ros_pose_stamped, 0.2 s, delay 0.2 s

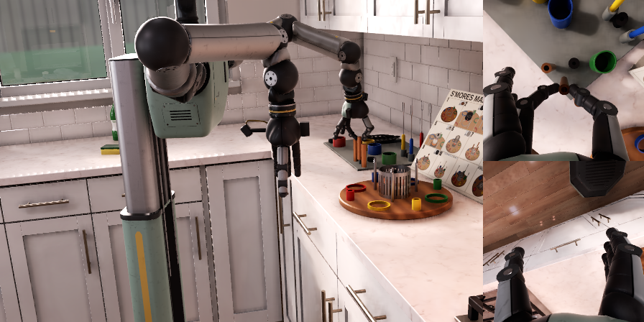R 338 -358 193, 0 0 -100, 0 100 0, 126, tips 0 -75 145, 23 74 147, 0 74 147, -23 74 147. L 537 419 109, 12 27 -96, 86 -51 -4, 12, tips 0 17 144, 23 -81 144, 0 -13 145, -23 -85 142. Base. Camera 448 -1605 573, -16 95 -26, 99 15 -7
right_pose: {position: {x: 0.3382, y: -0.3578, z: 0.1926}, orientation: {x: -0.001, y: -1.000, z: 0.000, w: 0.001}}
right_gripper: {position: 0.1261}
right_thumb: {thumb_x: 0.0000, thumb_y: -0.0753, thumb_z: 0.1451}
right_index: {index_x: 0.0230, index_y: 0.0737, index_z: 0.1467}
right_middle: {middle_x: 0.0000, middle_y: 0.0737, middle_z: 0.1467}
right_ring: {ring_x: -0.0230, ring_y: 0.0737, ring_z: 0.1467}
left_pose: {position: {x: 0.5372, y: 0.4186, z: 0.1087}, orientation: {x: -0.861, y: -0.486, z: -0.120, w: 0.089}}
left_gripper: {position: 0.0118}
left_thumb: {thumb_x: 0.0000, thumb_y: 0.0168, thumb_z: 0.1441}
left_index: {index_x: 0.0230, index_y: -0.0810, index_z: 0.1440}
left_middle: {middle_x: 0.0000, middle_y: -0.0127, middle_z: 0.1455}
left_ring: {ring_x: -0.0230, ring_y: -0.0848, ring_z: 0.1420}
base: {forward: 0.0000, left: 0.0000, turn_left: 0.000}

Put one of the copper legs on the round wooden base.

right_index: {index_x: 0.0230, index_y: 0.0736, index_z: 0.1468}
right_middle: {middle_x: 0.0000, middle_y: 0.0736, middle_z: 0.1468}
right_ring: {ring_x: -0.0230, ring_y: 0.0736, ring_z: 0.1468}
left_pose: {position: {x: 0.5376, y: 0.4192, z: 0.1159}, orientation: {x: -0.861, y: -0.486, z: -0.119, w: 0.090}}
left_gripper: {position: 0.0000}
left_thumb: {thumb_x: 0.0000, thumb_y: 0.0087, thumb_z: 0.1411}
left_index: {index_x: 0.0230, index_y: -0.0780, index_z: 0.1449}
left_middle: {middle_x: 0.0000, middle_y: -0.0007, middle_z: 0.1405}
left_ring: {ring_x: -0.0230, ring_y: -0.0794, ring_z: 0.1441}
